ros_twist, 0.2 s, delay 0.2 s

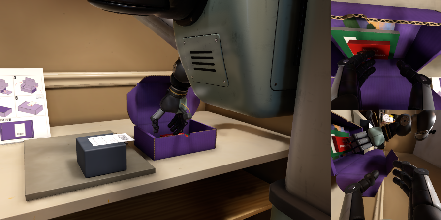R 581 -218 222, -8 100 1, -17 -2 99, 31, tips 0 -25 145, 23 24 147, 0 24 147, -23 23 147. L 534 -31 73, 42 8 -90, -8 100 5, 50, tips 0 34 145, 23 -33 146, 0 -33 146, -23 -33 147. Base. Camera -266 335 321, 89 -41 -20, -41 -91 2

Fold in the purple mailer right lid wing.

right_twist: {linear: {x: 0.004, y: -0.016, z: -0.003}, angular: {x: -0.06, y: -0.13, z: 0.04}}
right_gripper: {position: 0.045}
right_thumb: {thumb_x: 0.000, thumb_y: 0.000, thumb_z: 0.000}
right_index: {index_x: 0.000, index_y: 0.000, index_z: 0.000}
right_middle: {middle_x: 0.000, middle_y: 0.000, middle_z: 0.000}
right_ring: {ring_x: 0.000, ring_y: 0.000, ring_z: 0.000}
left_twist: {linear: {x: 0.001, y: 0.000, z: -0.005}, angular: {x: 0.00, y: 0.00, z: 0.00}}
left_gripper: {position: 0.049}
left_thumb: {thumb_x: 0.000, thumb_y: 0.000, thumb_z: 0.000}
left_index: {index_x: 0.000, index_y: 0.000, index_z: 0.000}
left_middle: {middle_x: 0.000, middle_y: 0.000, middle_z: 0.000}
left_ring: {ring_x: 0.000, ring_y: 0.000, ring_z: 0.000}
cmd_vel: {linear: {x: 0.000, y: 0.000}, angular: {z: 0.00}}
